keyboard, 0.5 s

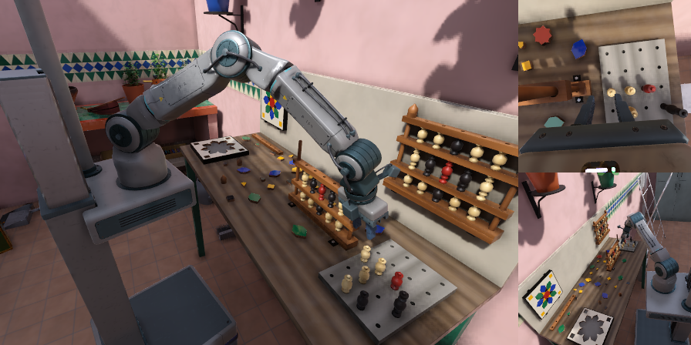R 269 444 521, 29 94 16, 44 1 -90, 36. Base. Camera 564, 0 48 88, 100 -1 0

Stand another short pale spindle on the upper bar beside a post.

> d9 f8 s10 q1
